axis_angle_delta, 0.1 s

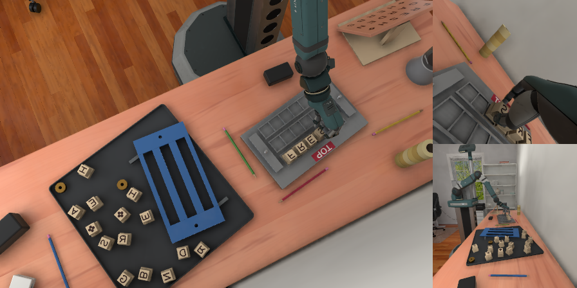R 39 626 815, 11 14 -98, -17 98 12, 11, tips 15 29 125, 15 67 125, 6 44 70. Base. Camera 440 767 1849, -10 -22 -97, -90 44 0

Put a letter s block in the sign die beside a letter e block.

position: 0.1 0.0 -0.4; rotation: 0.42 0.56 0.71 0.1; gripper: 0.0; thumb: 0.0 0.3 -0.1; index: 0.0 -0.2 0.0; middle: 0.0 0.0 0.0
base: 0.0 0.0 0.0
